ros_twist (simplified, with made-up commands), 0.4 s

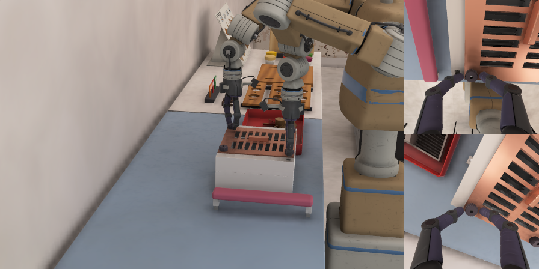R 446 -96 922, 0 0 -100, -45 89 0, 30, tips 0 -23 145, 0 23 146. L 259 92 922, 0 0 -100, 8 -100 0, 30, tips 0 24 146, 0 -23 146. Base. Camera 226 1775 1576, 16 -93 -35, -99 -17 0

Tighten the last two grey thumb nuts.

right_twist: {linear: {x: 0.001, y: 0.000, z: -0.001}, angular: {x: 0.00, y: 0.01, z: 2.10}}
right_gripper: {position: 0.030}
right_thumb: {thumb_x: 0.000, thumb_y: 0.000, thumb_z: 0.000}
right_index: {index_x: 0.000, index_y: 0.000, index_z: 0.000}
left_twist: {linear: {x: 0.001, y: 0.001, z: 0.001}, angular: {x: -0.01, y: 0.01, z: 2.09}}
left_gripper: {position: 0.030}
left_thumb: {thumb_x: 0.000, thumb_y: 0.000, thumb_z: 0.000}
left_index: {index_x: 0.000, index_y: 0.000, index_z: 0.000}
cmd_vel: {linear: {x: 0.000, y: 0.000}, angular: {z: 0.000}}
